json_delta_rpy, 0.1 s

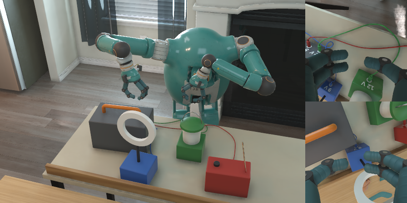R 497 -358 1130, 16 23 -96, 54 79 28, 24, tips 0 -21 130, 12 20 131, -12 20 131. L 297 -90 970, 4 -37 -93, 15 92 -36, 25, tips 0 21 130, 12 -20 130, -12 -20 131. Base. Camera 1848 -340 2019, -83 3 -56, 6 100 -3

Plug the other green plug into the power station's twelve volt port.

{"done": true}
